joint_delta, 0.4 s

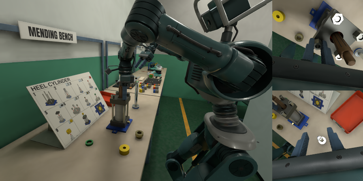R joints 103 75 -85 119 -79 64 1, 459 -233 316, 45 45 -77, 71 -71 0, 46. L joints 115 19 -119 95 -67 70 86, 457 64 194, 0 1 -100, 34 -94 -1, 17. Torso joints 406. Base. Camera 255 674 430, 22 -93 -30, -97 -24 5

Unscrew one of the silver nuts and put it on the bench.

L509499495499512498589483 B500500500
